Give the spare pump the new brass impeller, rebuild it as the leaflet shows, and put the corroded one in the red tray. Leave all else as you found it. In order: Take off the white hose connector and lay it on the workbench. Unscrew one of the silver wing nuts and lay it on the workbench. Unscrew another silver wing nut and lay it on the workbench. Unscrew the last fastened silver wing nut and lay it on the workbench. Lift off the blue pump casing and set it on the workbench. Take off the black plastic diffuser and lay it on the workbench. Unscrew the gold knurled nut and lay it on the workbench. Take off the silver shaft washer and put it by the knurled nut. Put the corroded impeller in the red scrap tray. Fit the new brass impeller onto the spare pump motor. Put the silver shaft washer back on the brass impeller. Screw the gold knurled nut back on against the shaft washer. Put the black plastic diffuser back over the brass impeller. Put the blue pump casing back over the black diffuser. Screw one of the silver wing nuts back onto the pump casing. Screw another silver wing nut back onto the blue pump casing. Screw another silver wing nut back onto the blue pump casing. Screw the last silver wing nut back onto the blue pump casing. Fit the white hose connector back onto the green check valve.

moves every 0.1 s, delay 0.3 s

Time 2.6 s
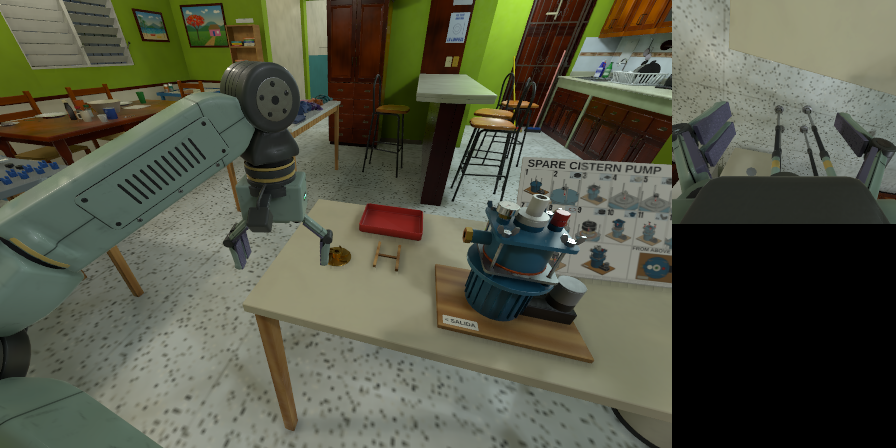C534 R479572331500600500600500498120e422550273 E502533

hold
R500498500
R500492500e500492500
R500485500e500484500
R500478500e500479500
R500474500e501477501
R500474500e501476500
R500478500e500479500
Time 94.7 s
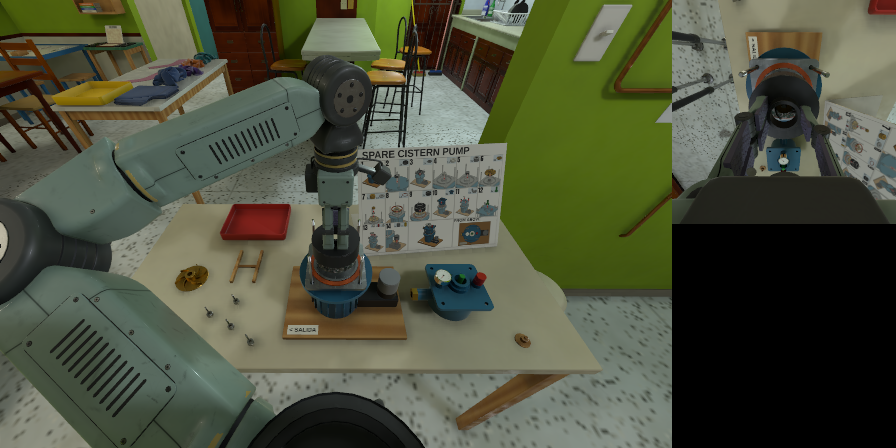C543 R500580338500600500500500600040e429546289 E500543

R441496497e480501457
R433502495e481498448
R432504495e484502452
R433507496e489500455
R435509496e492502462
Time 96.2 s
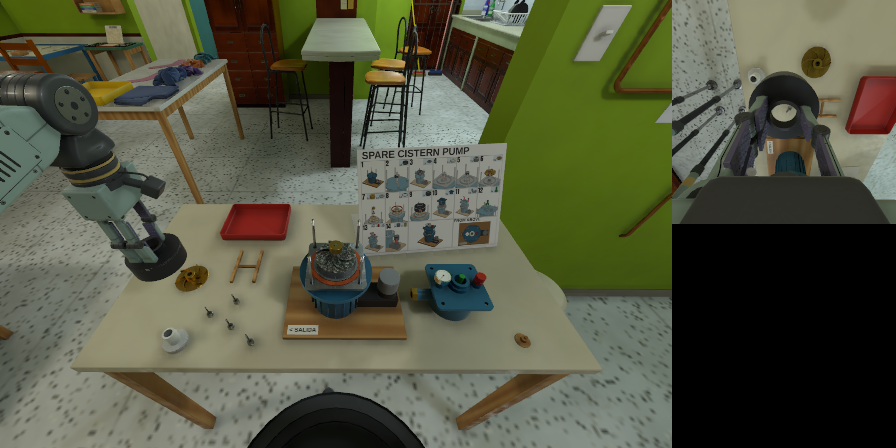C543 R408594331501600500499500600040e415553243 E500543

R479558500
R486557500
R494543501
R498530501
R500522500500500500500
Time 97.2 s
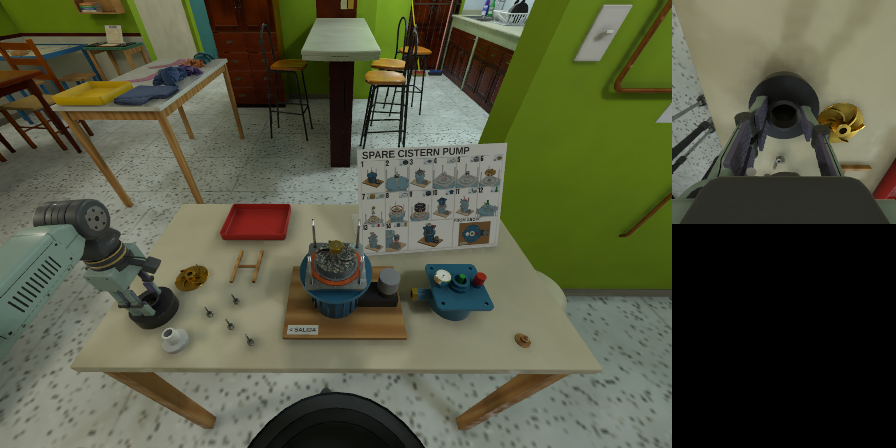C543 R392635330500600500499500600040e411574241 E500543

R500501500500500500514
hold
hold
hold
hold
hold
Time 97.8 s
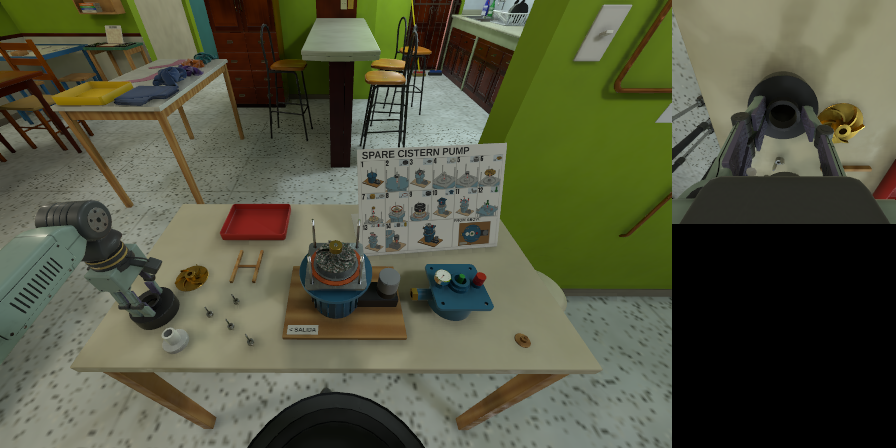C543 R392635330500600500499500600053e411574241 E500543

R500488500
R501474500500500500497
R505455500
R511444501500500500497
R522441502
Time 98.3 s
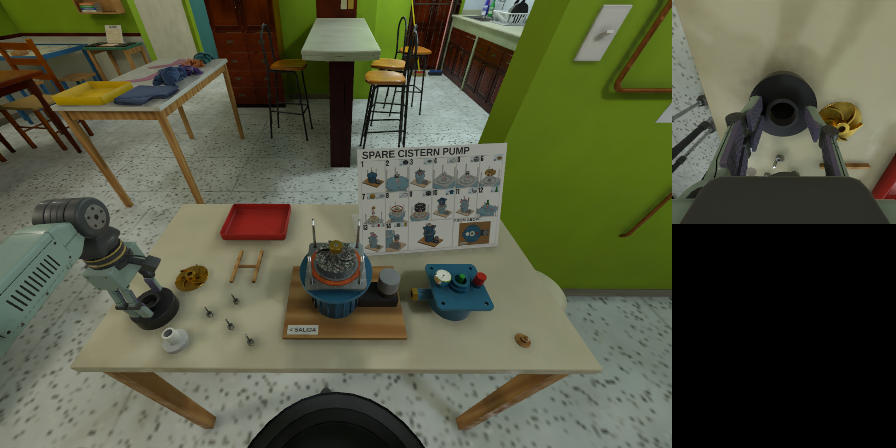C543 R392630330500600500499500600053e411571241 E500543

R533444503
R543451503
R551458503499500499495
R558464504
R561471505500500499496
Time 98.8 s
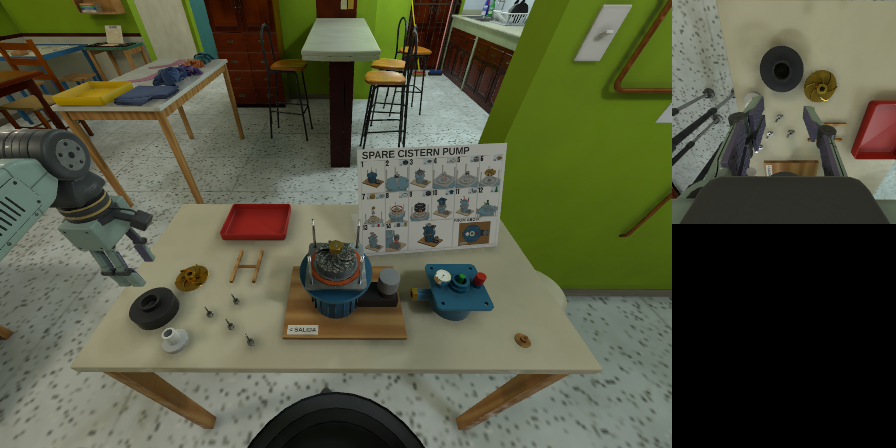C543 R406600331499600501499499600050e414556242 E500543

R564477505
R565482504
R567486505e506488523
R567489505499500499496e503497531
R568492505e505496535
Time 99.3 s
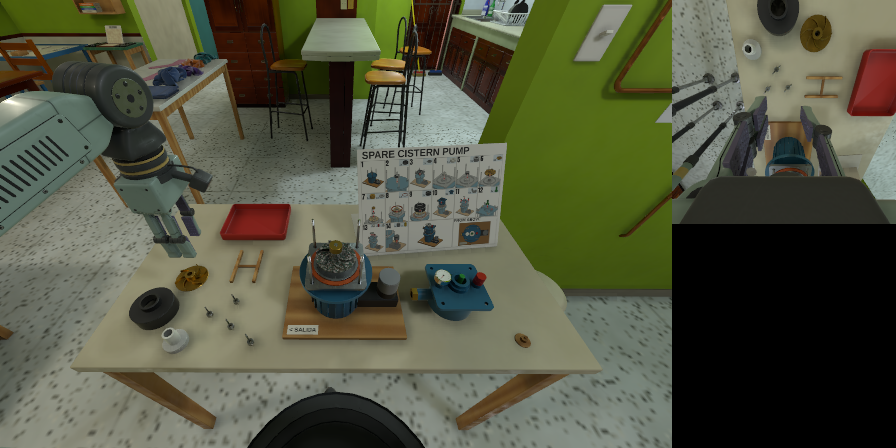C543 R439585333499600500500500600043e418544248 E500543

R568494505500500499497e507499541
R568495504e511497543
R569497505
R564501504e520489541
R558506504500500499497e518500544
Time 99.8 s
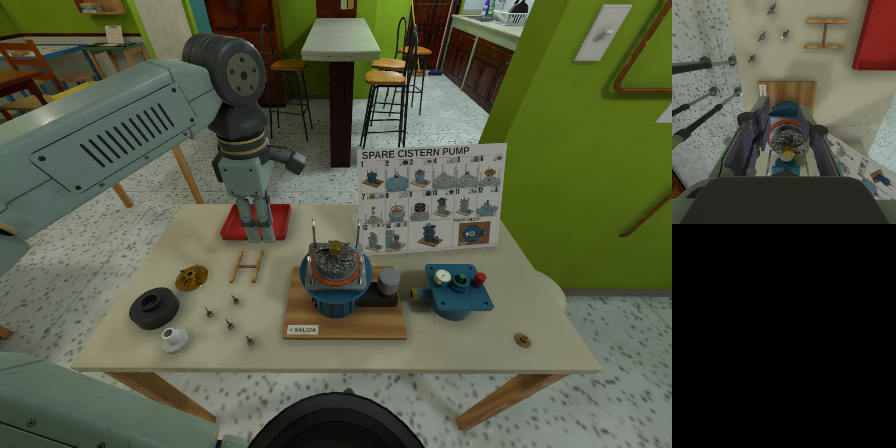C543 R476580336499600500499500600036e422541267 E500543

R539520503e509510533
R518533502
R505533500
R501524500
R500513500
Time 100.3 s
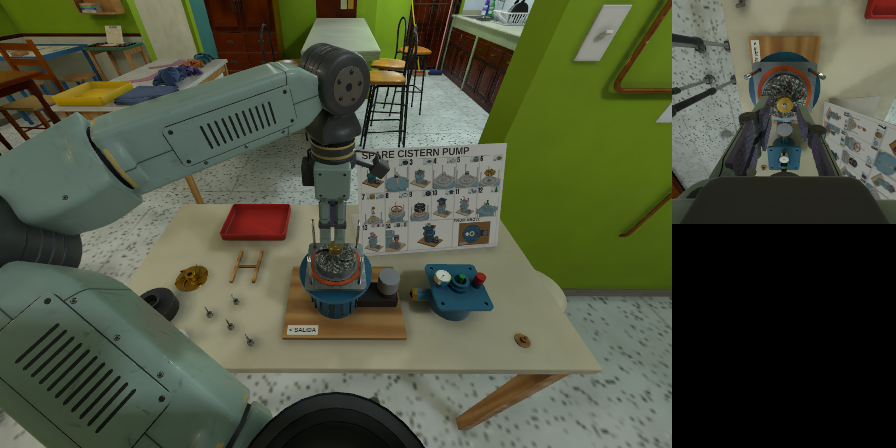C543 R500588338499600500499500600034e428542285 E500543

hold
R500500500
hold
R499500501500500500497
R490500504
R484500506
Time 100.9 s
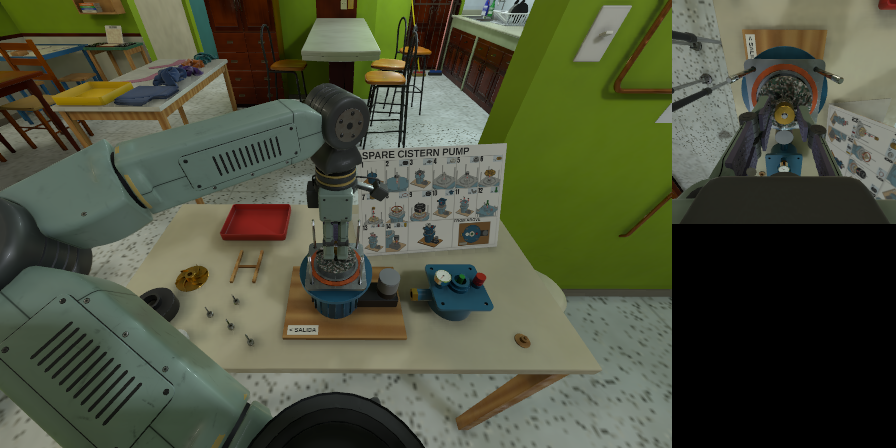C543 R500595338500600500499500600034e427545286 E500543

R496500504
R512500504
R523500504
R524500502
R514500496
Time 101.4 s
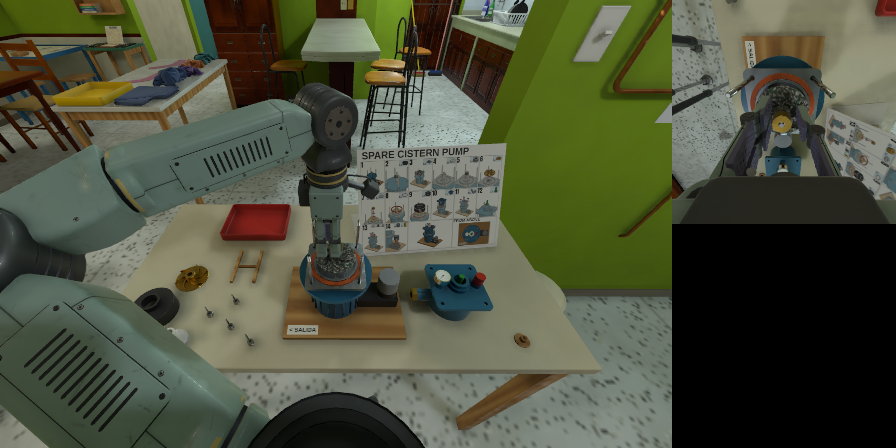C543 R498595339500600499500501600031e427545286 E500543

R501500491
R483500492
R473499497
R477500503
R488500508
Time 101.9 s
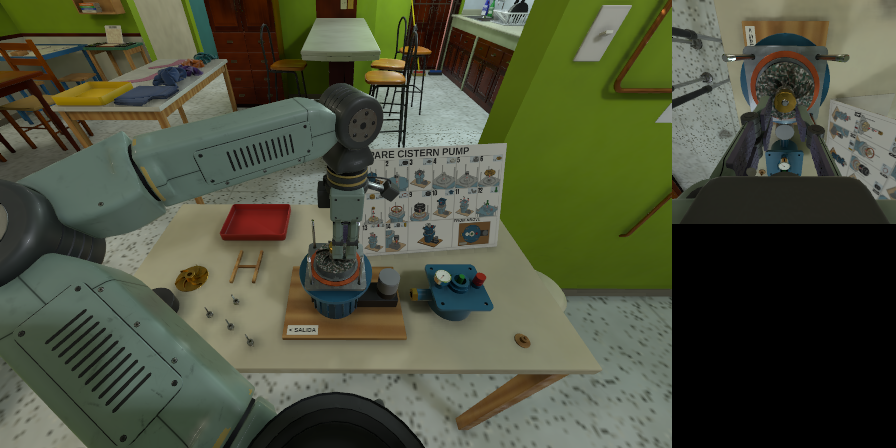C543 R503595337500600500500500600032e427545286 E500543

R505500508
R518500504
R524500503
R523500503
R513500496
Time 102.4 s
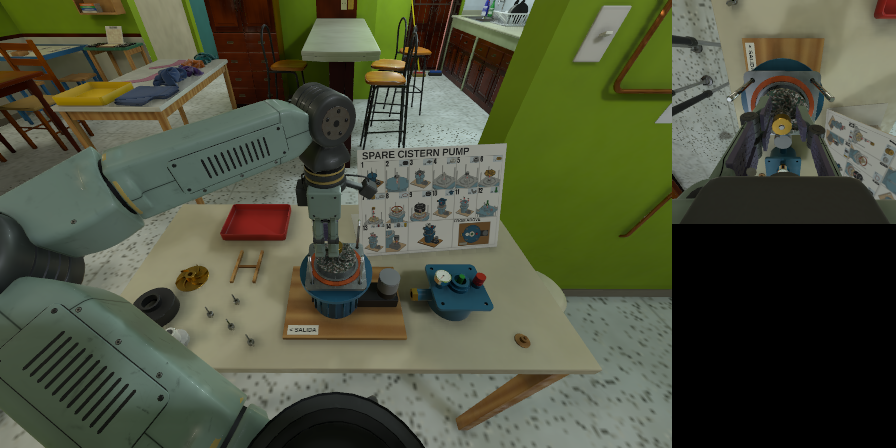C543 R498595339500600499500501600032e427546286 E500543

R499500491
R483500491
R474499497
R477499503
R488500508
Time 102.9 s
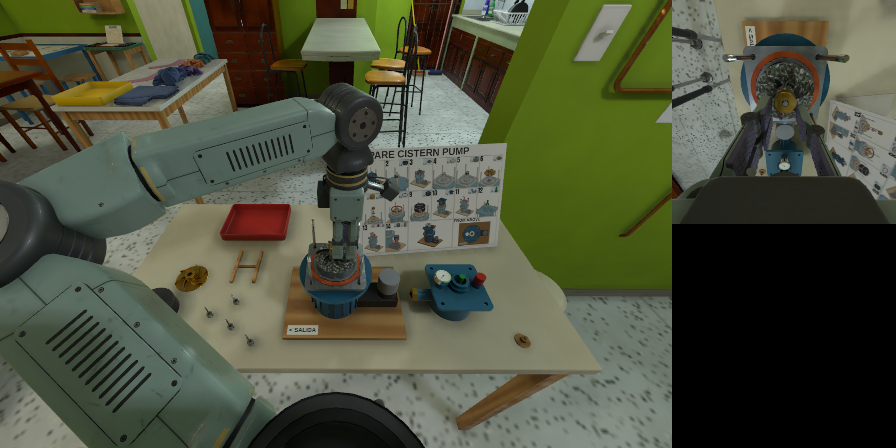C543 R503594337500600500500500600032e427545286 E500543

R505500509
R518500504
R524500504
R523500502
R513500496
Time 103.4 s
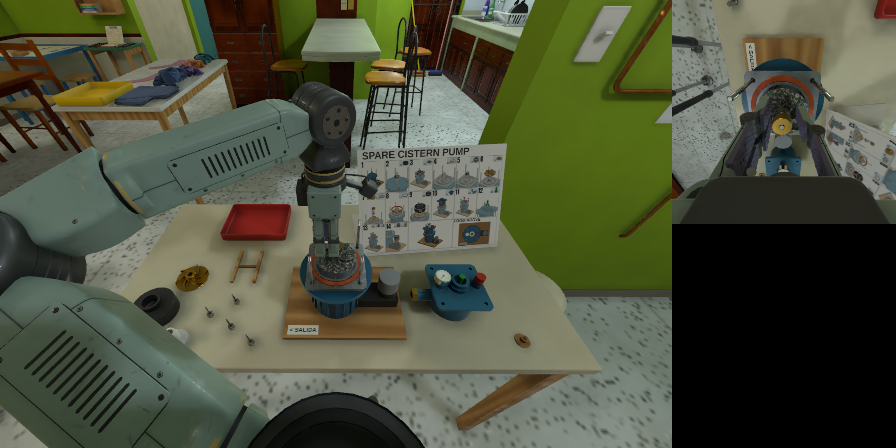C543 R498594339500600499500501600032e427546287 E500543

R500500491
R483500491
R473500497
R476500503
R488499508
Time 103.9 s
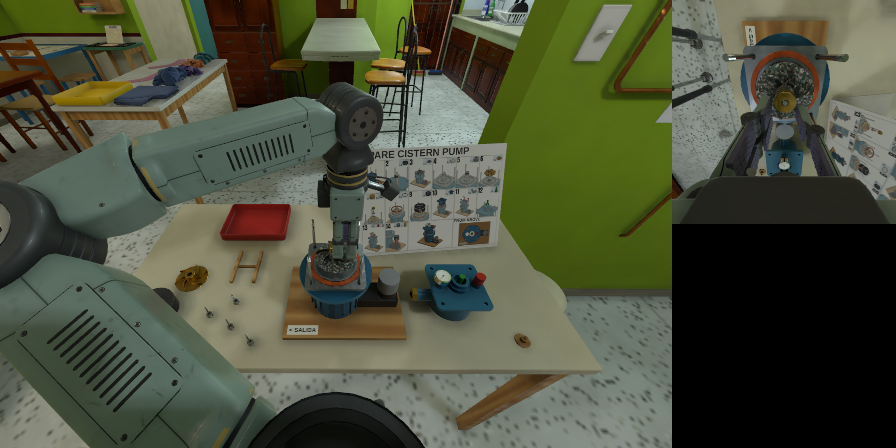C543 R503594337500600500500500600032e427545286 E500543

R505499509
R518500505
R524500503e513490515
R523500502e512491512
R512501496
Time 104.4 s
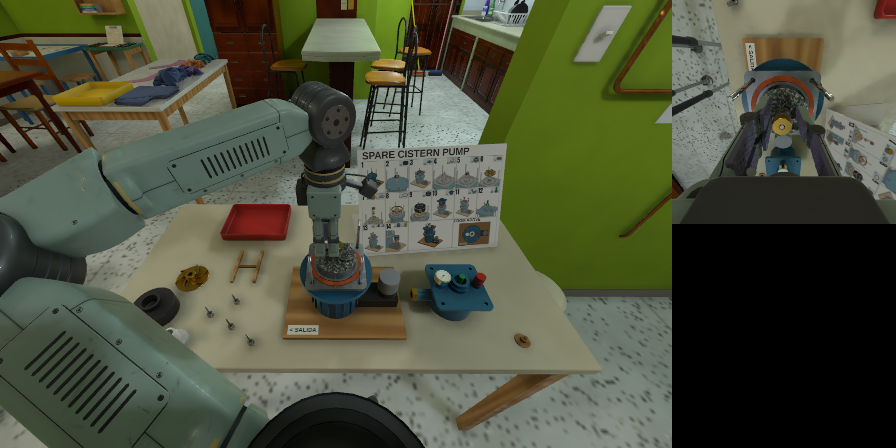C543 R498594339500600499500501600032e427546287 E500543

R500500491
R484500491
R473500497
R476500503
R489499508
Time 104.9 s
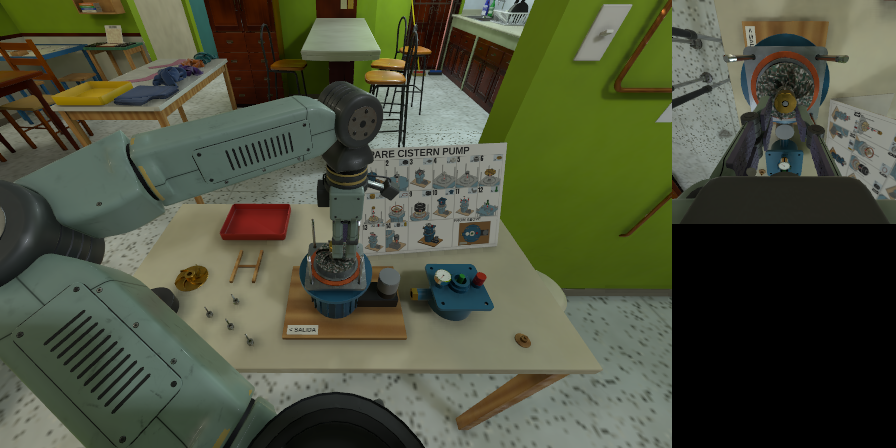C543 R503594337500600501500499600032e428544286 E500543

R505500509
R517501505
R524500503
R523500502
R513500496
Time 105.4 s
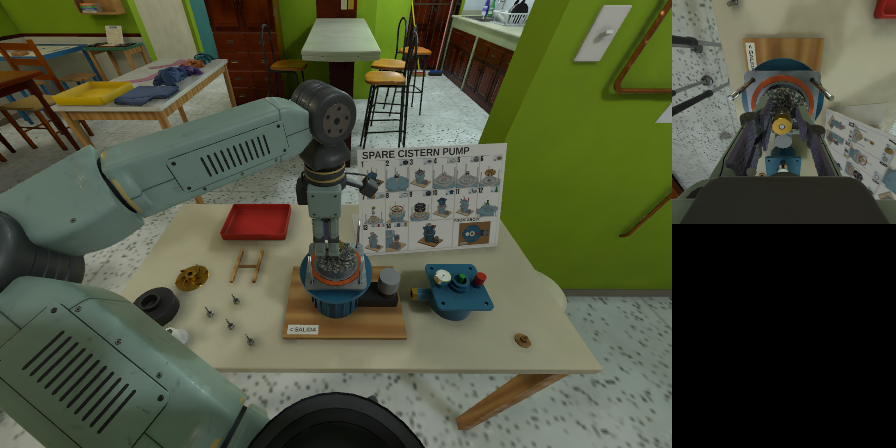C543 R498594339500600499500501600032e427546286 E500543

R499500491
R483500492
R473500497
R476500503
R489500508
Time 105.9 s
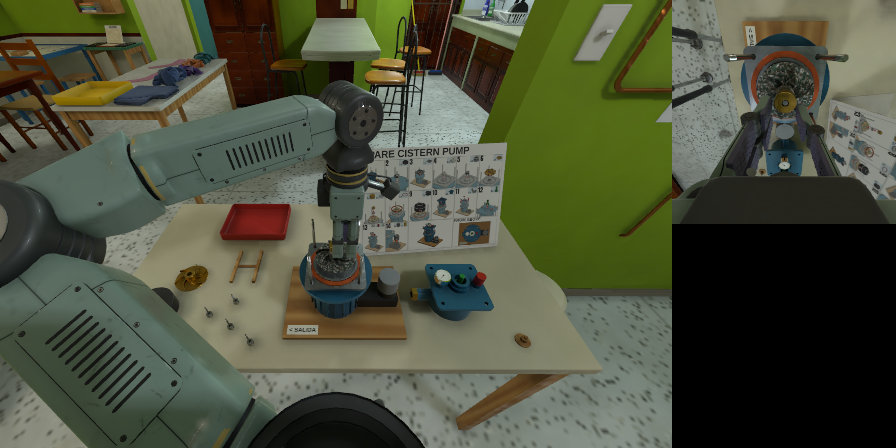C543 R503594337500600500500500600032e427545286 E500543

R506500509
R518500505
R523500503
R523500502
R513500496
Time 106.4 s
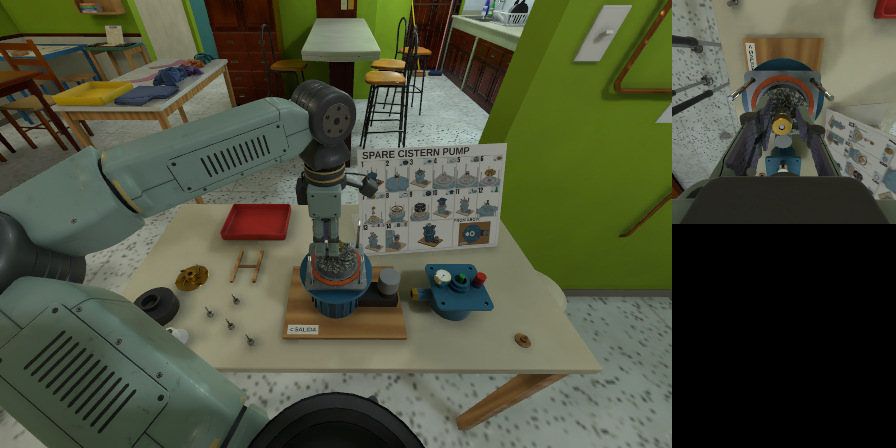C543 R498594339500600499500501600032e427546287 E500543

R500500491
R483500491
R474500496
R478500496
hold
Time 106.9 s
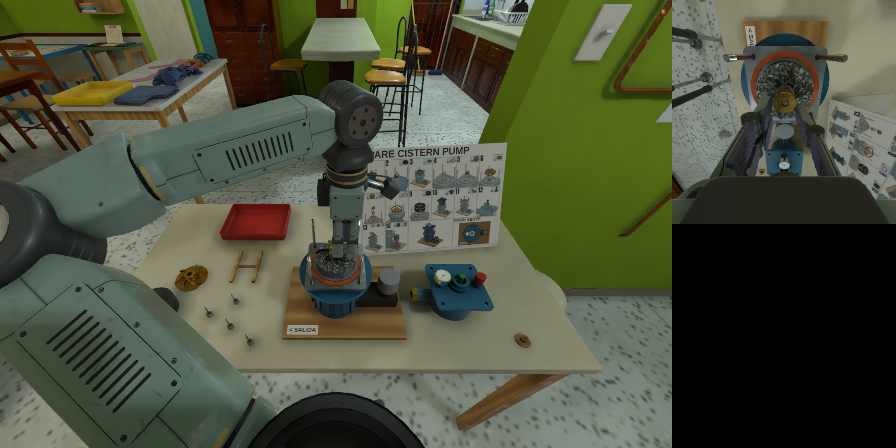C543 R503594337500600500500500600032e427545286 E500543

hold
hold
R499500505
R498500511
R507500509
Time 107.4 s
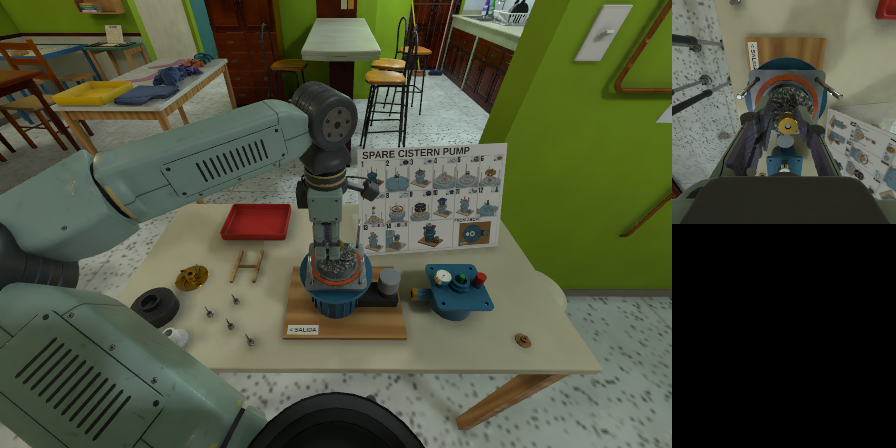C543 R496594336500600501499499600031e425547282 E500543

R517500504
R524500503
R523500502
R512500496
R499500491
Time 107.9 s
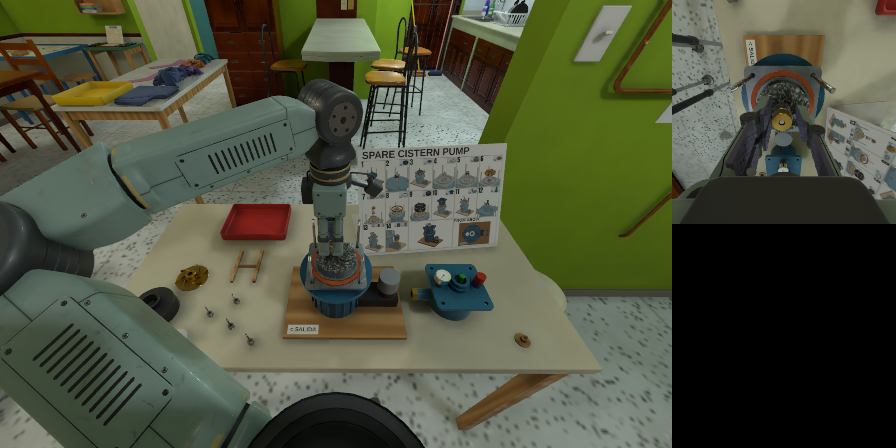C543 R500594339500600499500501600031e429545289 E500543

R483500491
R473500497e486505479
R477500503
R489500508
R505500509
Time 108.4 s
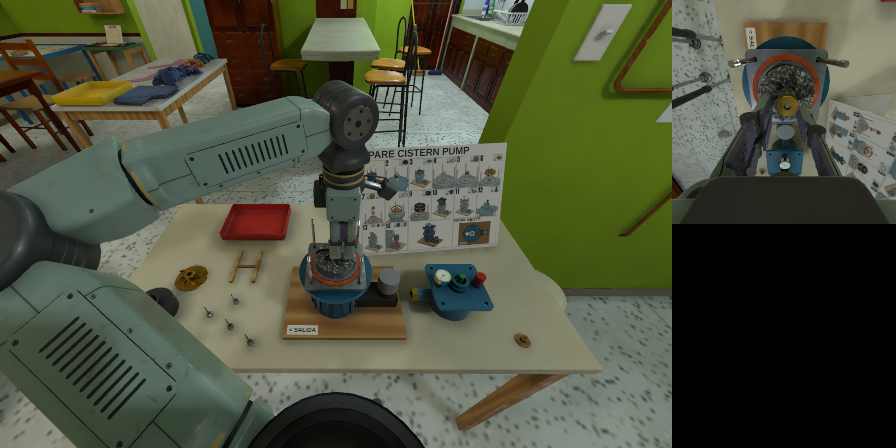C543 R500593337500600501499499600032e426546284 E500543

R517500505
R523500503
R524500503
R513500496
R500500491
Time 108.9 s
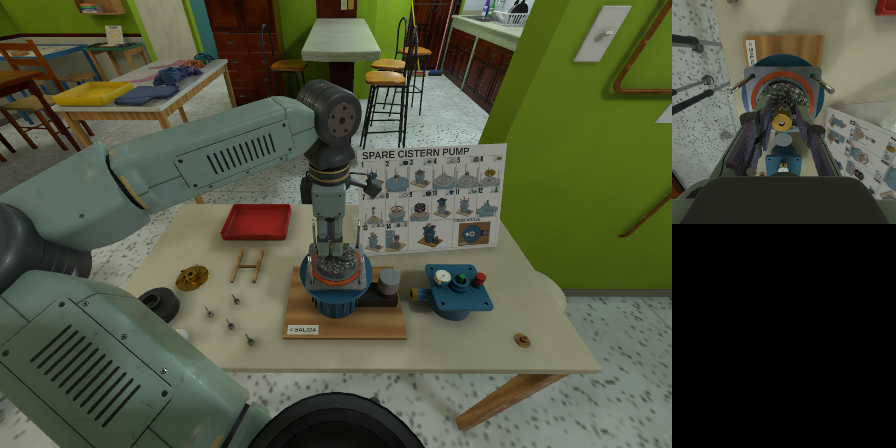C543 R500594339500600499500501600031e429545288 E500543

R483500491
R473500497
R476500503
R489500509
R506500509
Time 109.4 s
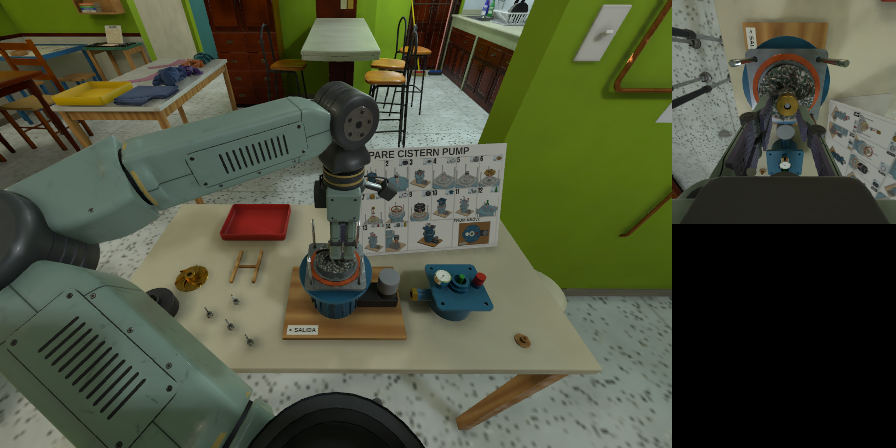C543 R500594337500600501500499600032e426546284 E500543

R518501504
R523500503
R522500502
R512500496
R499500491
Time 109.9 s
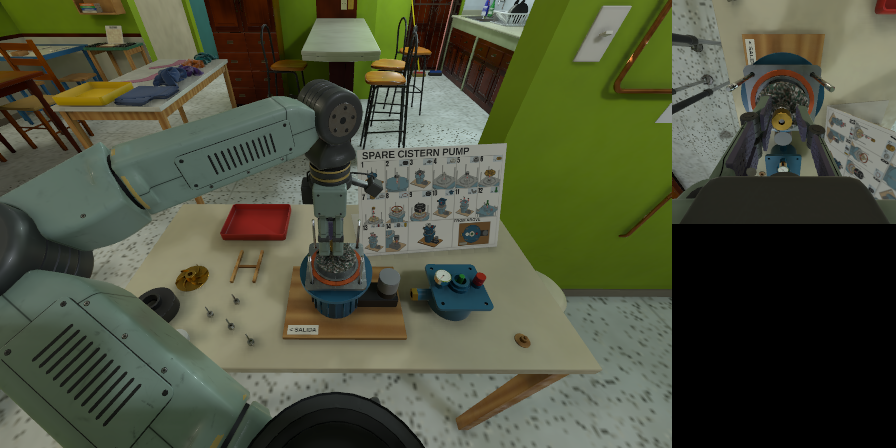C543 R500594339500600499500501600031e428545289 E500543

R482500491
R473500497
R477500503
R489500509
R506500509
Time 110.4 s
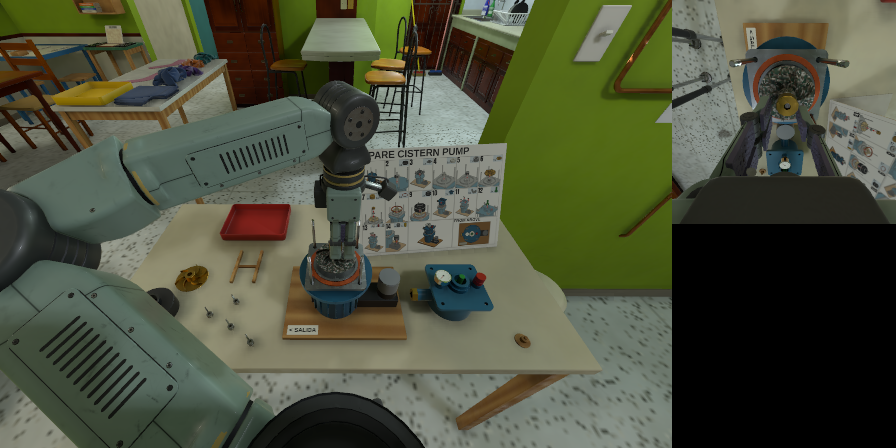C543 R500594337500600501499499600032e426546284 E500543

R518501504
R523500503
R522500502
R512500496
R499500491
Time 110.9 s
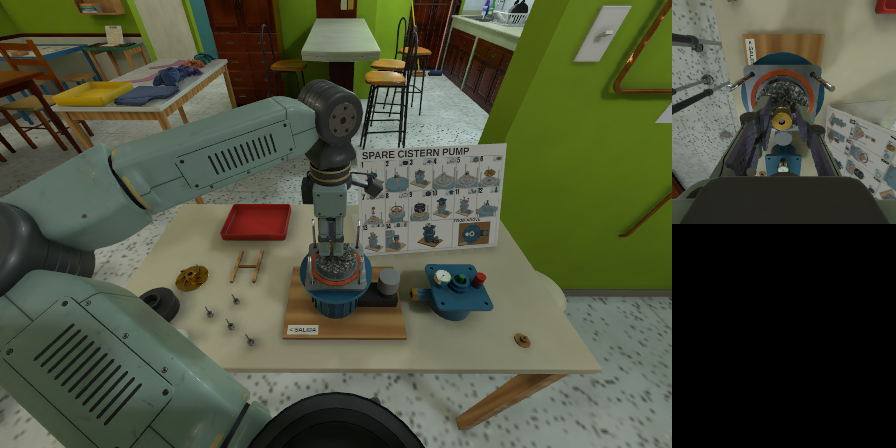C543 R501594339500600499500501600031e428546289 E500543

R482500491
R473500497500500500505
R481500500
R494500503
R506500504
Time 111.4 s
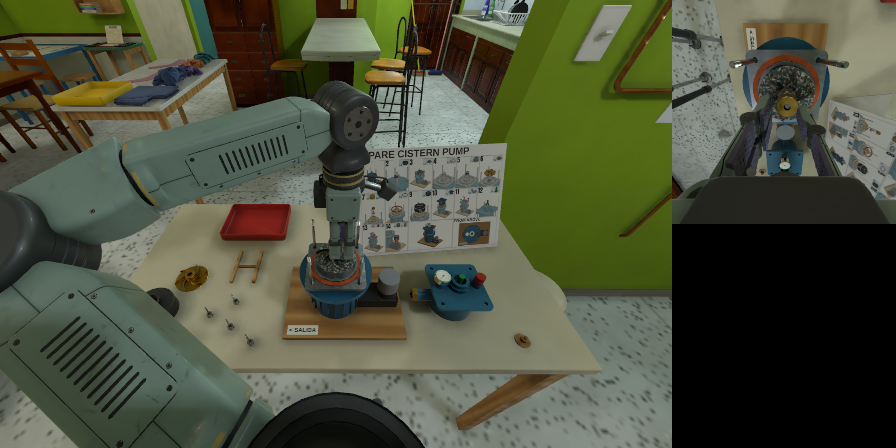C543 R500594337500600501499499600032e426547284 E500543

R513500502
R510500500
R504500500
hold
hold
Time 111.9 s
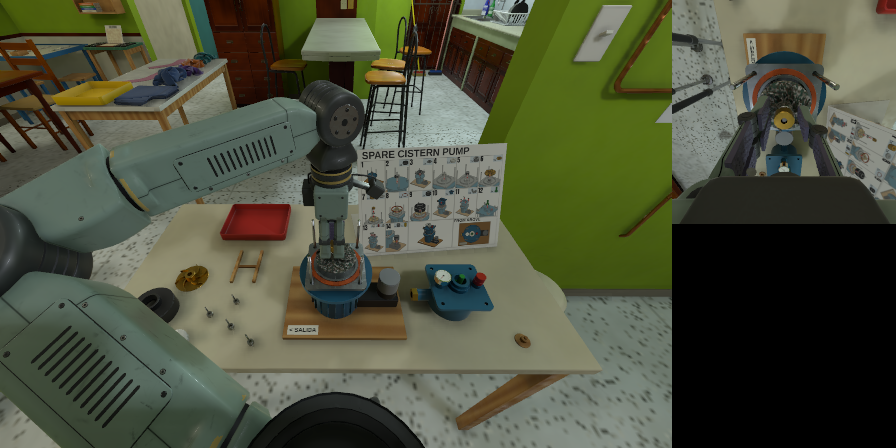C543 R500594338500600500499500600036e427546287 E500543

R500500500500500500478
hold
hold
hold
hold
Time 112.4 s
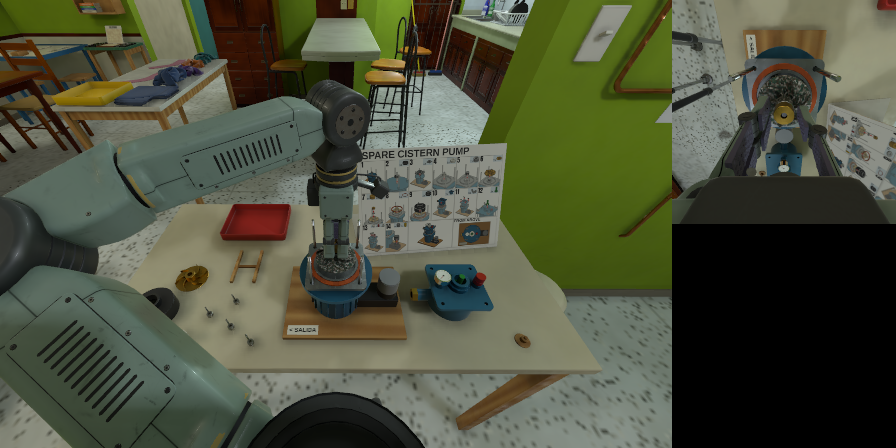C543 R500594338500600500499500600029e427546287 E500543

hold
hold
hold
hold
hold
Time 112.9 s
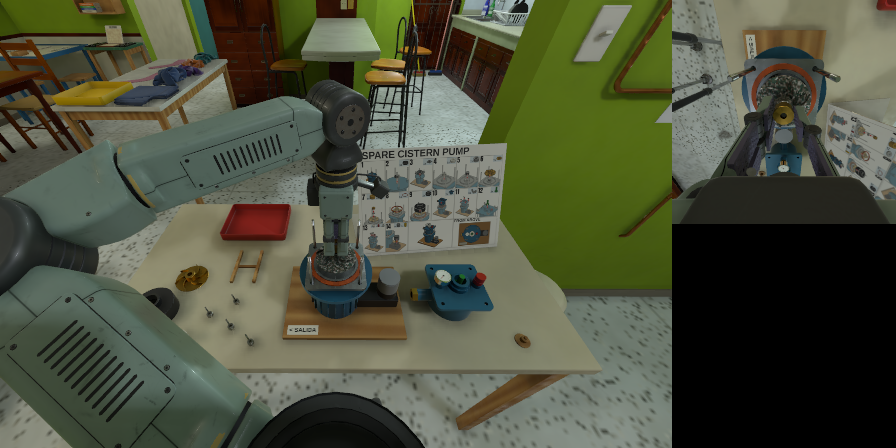C543 R500594338500600500499500600025e427546287 E500543

R500499500500477500500
R500498500500453500500e501491494
R500497500500445500500e499502500
R500498500500449500500e500498498
R500499500500468500500
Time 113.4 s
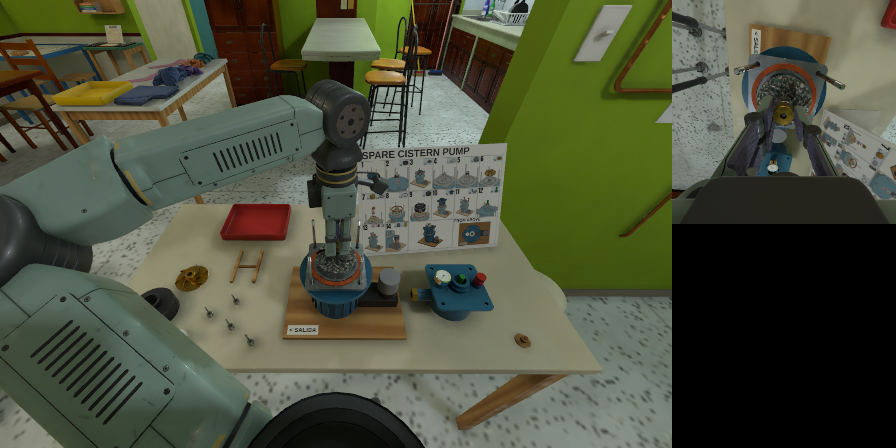C543 R500593338500600500466500594024e428543286 E500543

hold
hold
hold
R500489500
R499478500
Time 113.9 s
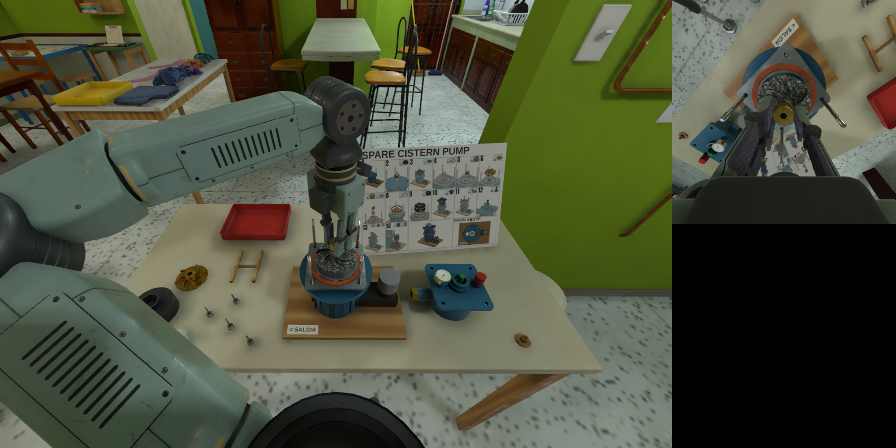C543 R500593338500600500425500566024e428542285 E500543

R493470498500504500500
R484469497500509500500
R465481494500515500500
R448496491500519500500
R440507489499522500500e475523461
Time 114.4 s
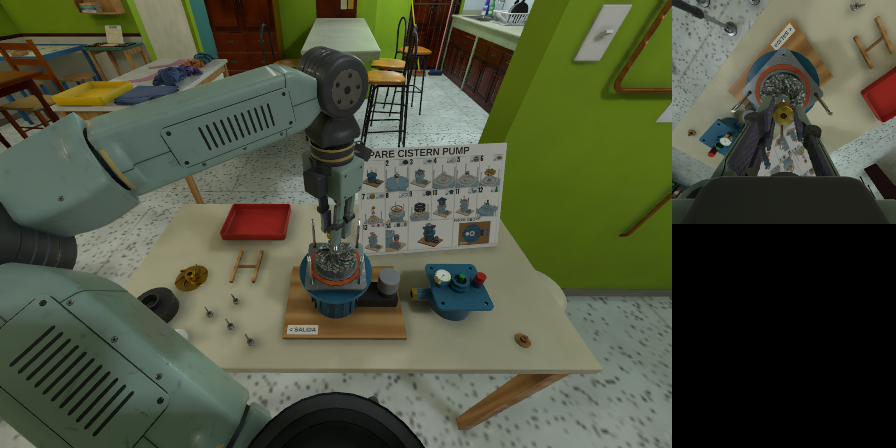C543 R497581337500600500430500571024e428540282 E500543

R439515488499524501500e481512453
R443525489500524501500e486508451
R450536491500523501500e488513456
R460548493500524501500e490519467
R473556495500523501500e492519475
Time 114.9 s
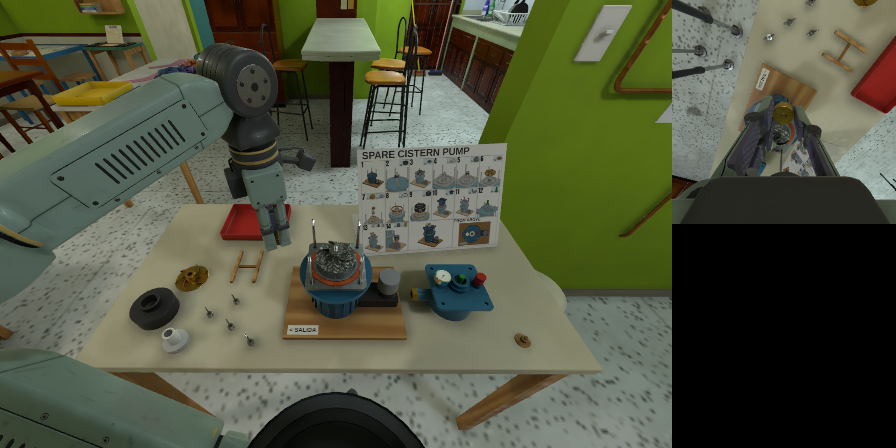C543 R467586332501600500464500593024e417550260 E500543

R486562497500517501500e493524487
R495564498501511500500e493531493
R500565500501505500500
R501562500
R501551500
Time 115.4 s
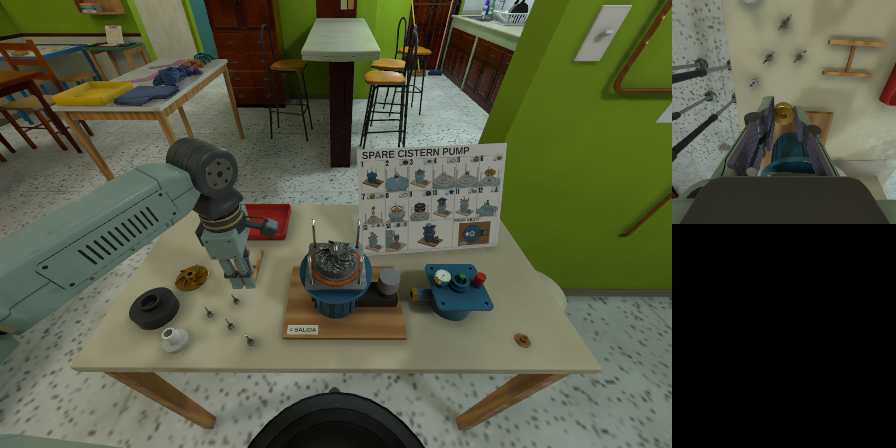C543 R454616329500600499498501600024e413562249 E500543

R501537500
R501526500
R501518500
R500509500
hold
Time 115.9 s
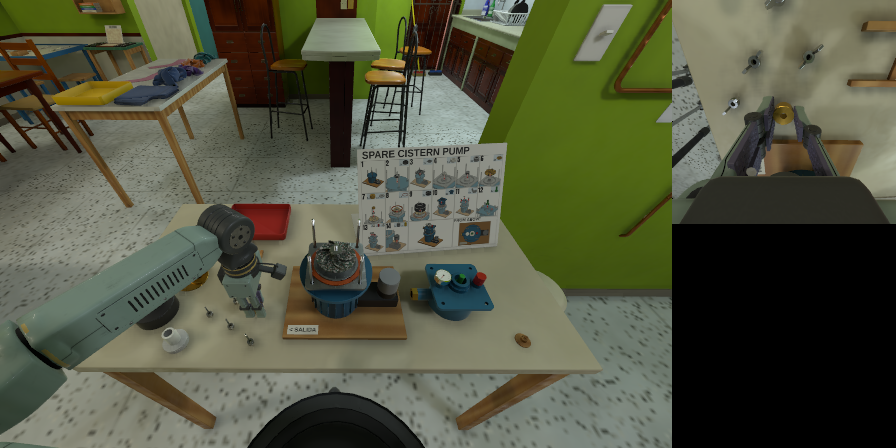C543 R454641329500600500499500600024e411574250 E500543

hold
R500500500
R500500500500500500515
R500500500500500500512
hold
hold
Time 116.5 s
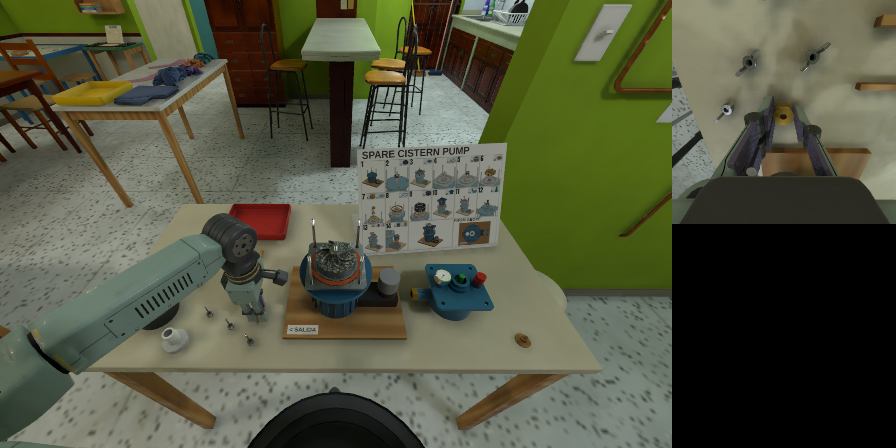C543 R454643329500600500499500600024e411575250 E500543

hold
hold
R500489500
R500475500
R500457500
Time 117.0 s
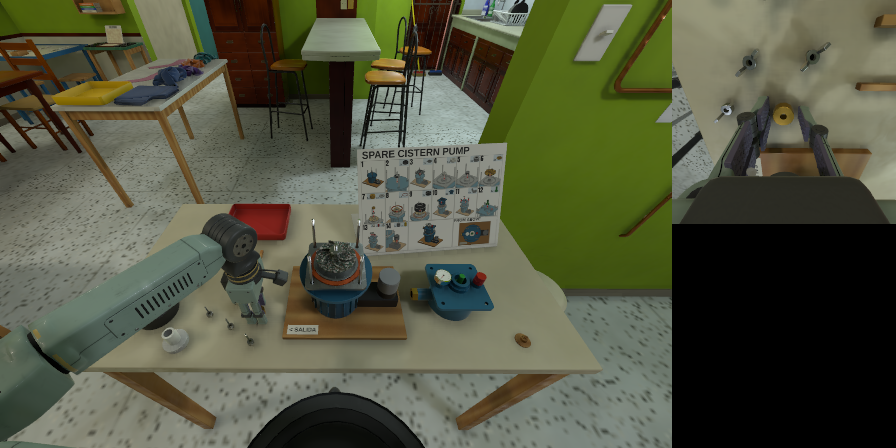C543 R454643329500600500499500600037e411575250 E500543

R500443500
R500436500
R501435500
R505436501
R513437503499500500503
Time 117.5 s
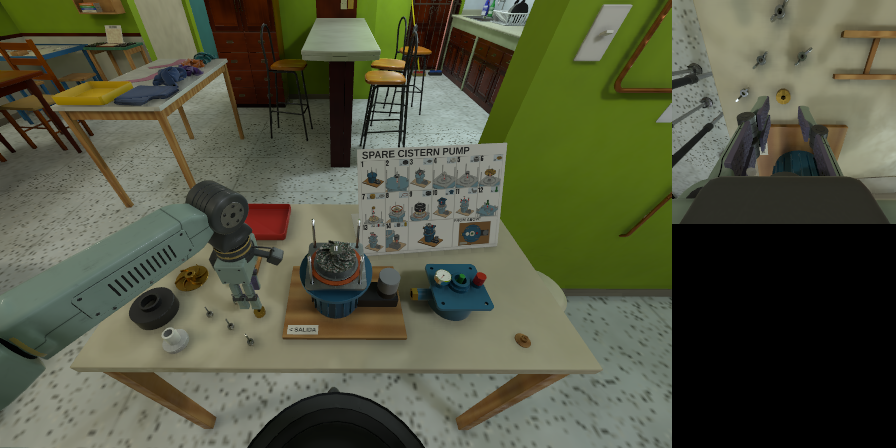C543 R454619329500600501499499600037e412563249 E500543

R526443505499500500503
R540450508499500500496
R552463510
R558476512500500499492e515487547
R564486512e517492552
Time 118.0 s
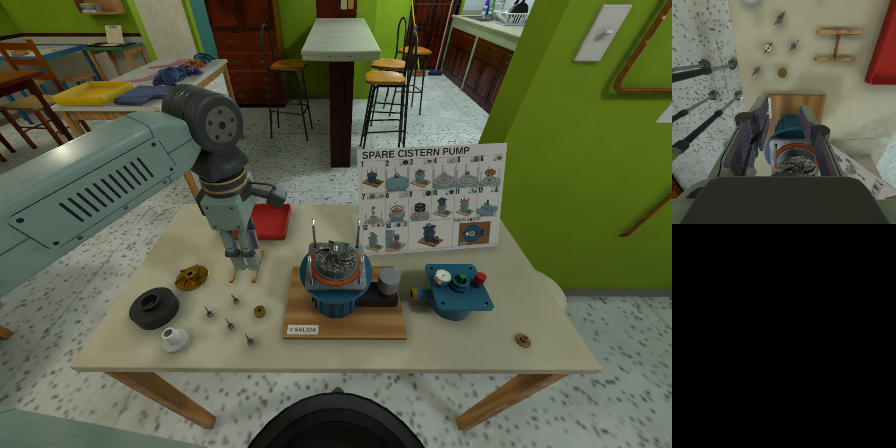C543 R465587331500600500499500600040e418545257 E500543

R561495512
R551507509500500500500e520493539
R535520506e509513534
R518530504e500522523
R505533502
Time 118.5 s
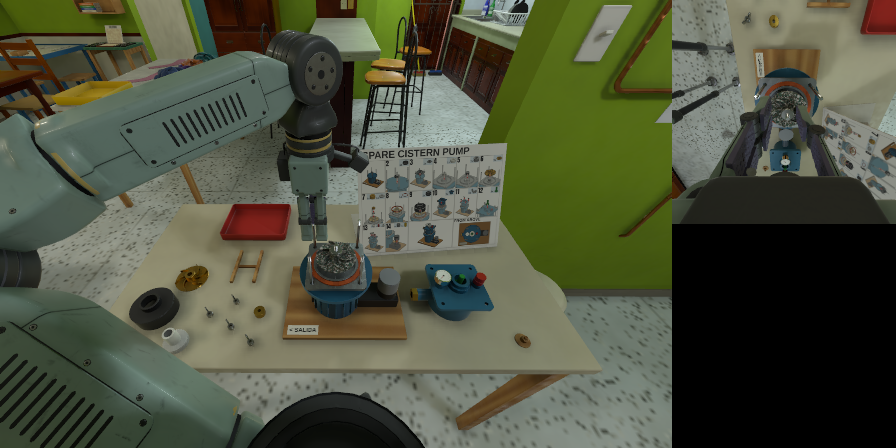C543 R495581337499600500499500600032e428538280 E500543

R500528500
R499520499
R500509500
R500503500
hold
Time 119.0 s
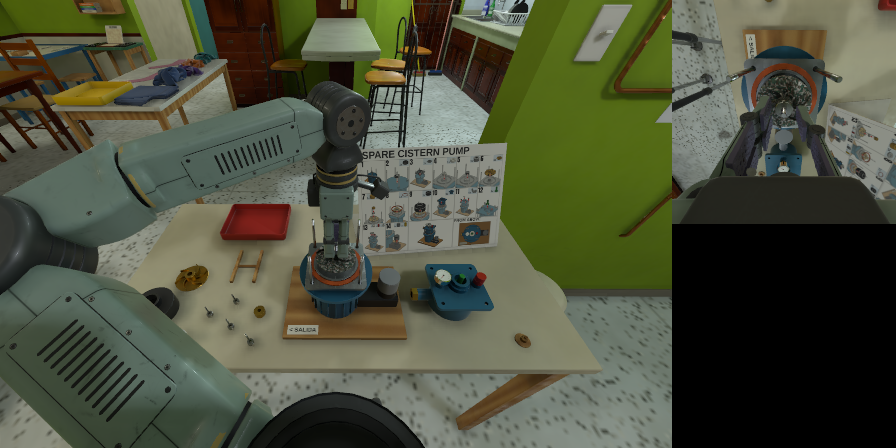C543 R500596338500600500499500600032e427547287 E500543

hold
R500499500
hold
R500499500
R500499500500500500489
hold
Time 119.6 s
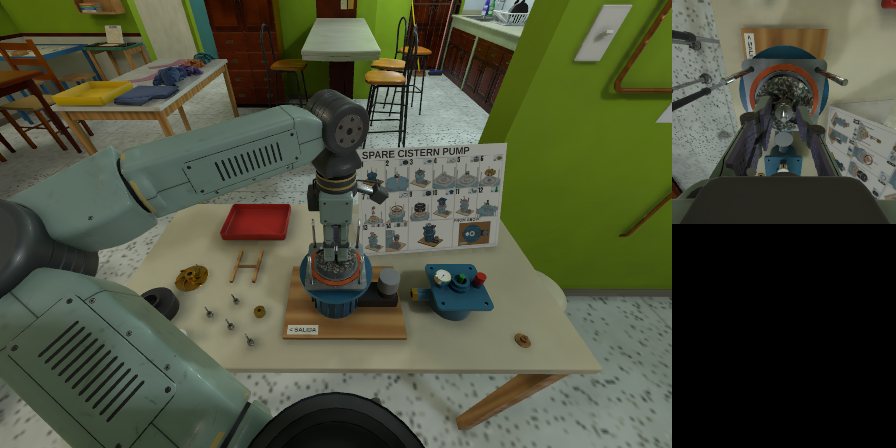C543 R500596338500600500499500600032e427547287 E500543

R500500500
hold
hold
hold
R500490500
R499478500
